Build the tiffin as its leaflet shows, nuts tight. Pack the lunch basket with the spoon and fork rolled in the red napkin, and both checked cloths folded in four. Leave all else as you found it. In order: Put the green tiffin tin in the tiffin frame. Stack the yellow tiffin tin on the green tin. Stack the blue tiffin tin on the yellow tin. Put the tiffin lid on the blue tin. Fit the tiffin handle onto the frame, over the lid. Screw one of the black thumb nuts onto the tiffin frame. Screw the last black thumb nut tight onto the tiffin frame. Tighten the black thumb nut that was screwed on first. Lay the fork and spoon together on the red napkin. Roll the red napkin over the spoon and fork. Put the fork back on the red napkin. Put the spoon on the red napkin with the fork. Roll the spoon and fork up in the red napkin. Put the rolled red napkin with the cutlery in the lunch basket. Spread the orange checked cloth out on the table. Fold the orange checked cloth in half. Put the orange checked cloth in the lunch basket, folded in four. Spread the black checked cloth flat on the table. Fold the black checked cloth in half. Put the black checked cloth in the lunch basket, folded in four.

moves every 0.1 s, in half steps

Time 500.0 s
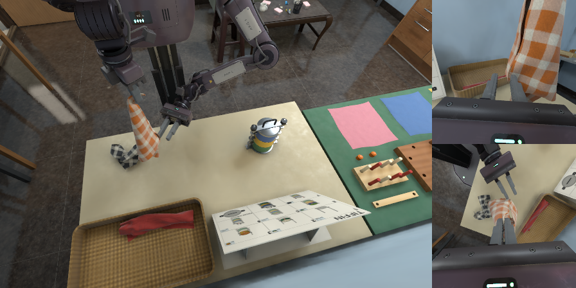C560 R444614346500600500569500428003e373525362 L453661343462509408408500539024e547626415

hold
hold
L499500503
hold
hold
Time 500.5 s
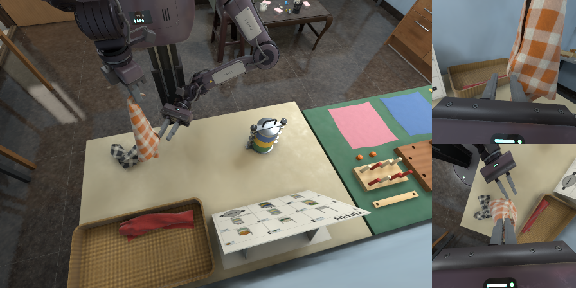C560 R445614346500600500569500428003e373525362 L453661343462509408408500539024e547626415

hold
hold
L496498497
L496498491
L495498489
